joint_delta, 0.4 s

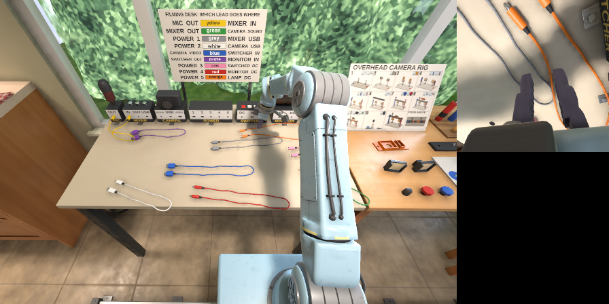R joints 4 52 10 73 -17 62 -91, 695 47 878, 3 14 -99, 97 -23 0, 23. Torso joints 484. Base. Head 0 49. Camera 18 185 1469, 66 0 -75, 0 -100 0

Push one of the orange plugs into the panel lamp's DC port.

R557565621427465598210500 B500500500 E499500
